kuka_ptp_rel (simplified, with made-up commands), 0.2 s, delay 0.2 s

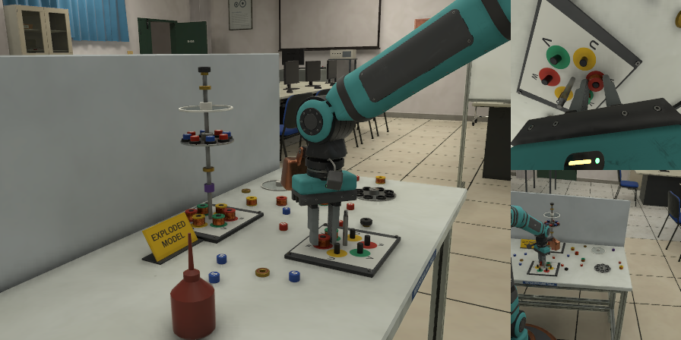R joints 10 -9 131 0 58 31, 499 -73 25, 0 0 -100, 65 76 0, 26. Camera 152 695 358, 53 -82 -23, -84 -54 -2

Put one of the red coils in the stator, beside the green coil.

PTP_REL {A1 -0.01, A2 0.06, A3 0.01, A4 -0.06, A5 0.02, A6 0.03}
GRIP(41.0)
